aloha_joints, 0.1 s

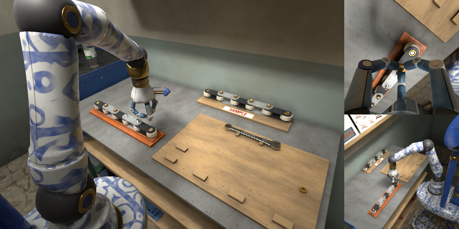R joints -19 15 4 111 -2 54 -159, 438 155 87, 1 -1 -100, -100 -5 -1, 12, tips 0 -14 131, 12 7 131, -12 6 131. Torso joints 473. Base. Camera 29 -342 542, 61 54 -58, 63 -78 -7
[-0.330, 0.268, 0.075, 1.929, -0.035, 0.943, -2.769, 0.09, 0.000, -0.014, 0.131, 0.012, 0.007, 0.131, -0.012, 0.006, 0.131, 0.473, 0.000, 0.000, 0.000]

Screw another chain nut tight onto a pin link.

[-0.435, 0.311, 0.087, 1.869, -0.042, 0.959, -2.869, 0.00, 0.000, -0.009, 0.128, 0.005, 0.002, 0.126, -0.005, 0.002, 0.126, 0.474, 0.000, 0.000, 0.000]
